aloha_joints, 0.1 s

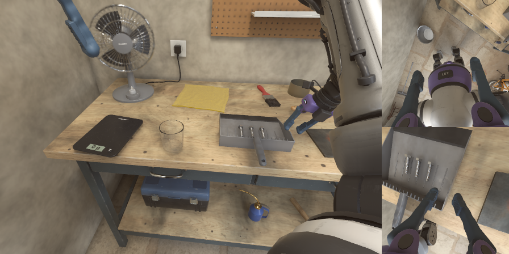R joints 135 30 115 102 72 55 105, 297 -657 77, 38 5 -93, -64 -70 -30, 32. L joints 142 -1 -101 71 -38 98 -109, 373 -56 408, 0 0 -100, 0 -100 0, 100. Torso joints 264. Camera 108 -54 468, 62 -50 -60, -63 -78 0
[2.476, -0.010, -1.757, 1.247, -0.658, 1.705, -1.908, 1.00, 2.356, 0.515, 2.001, 1.773, 1.259, 0.952, 1.835, 0.32, 0.264]

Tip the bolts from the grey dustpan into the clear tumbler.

[2.475, -0.008, -1.757, 1.250, -0.658, 1.703, -1.907, 1.00, 2.325, 0.579, 2.068, 1.743, 1.283, 0.890, 1.805, 0.32, 0.264]
